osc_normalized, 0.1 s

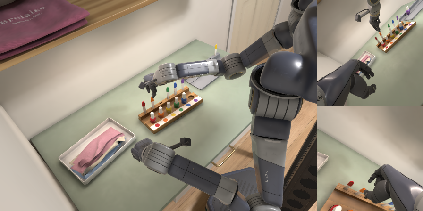R 602 32 139, 12 -4 -99, 89 -43 12, 12, tips 15 28 125, 15 66 125, 7 44 74, -10 41 66, -21 39 60. L 394 349 158, 8 -4 -100, -86 50 -9, 21, tips 15 -28 124, 23 -65 125, 6 -65 125, -10 -40 66, -21 -39 59. Base. Camera 64 702 895, 43 -57 -70, -84 -53 -8

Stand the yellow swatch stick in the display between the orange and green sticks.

[-0.006, -0.037, 0.001, 0.000, 0.000, 0.000, 0.74, 0.000, 0.000, 0.000, 0.000, 0.000, 0.000, 0.000, 0.000, 0.000, 0.000, 0.000, 0.000, 0.000, 0.000, 0.000, 0.000, 0.000, 0.000, 0.000, 0.000, 0.000, 0.55, 0.000, 0.000, 0.000, 0.000, 0.000, 0.000, 0.000, 0.000, 0.000, 0.000, 0.000, 0.000, 0.000, 0.000, 0.000, 0.000, 0.000, 0.000]
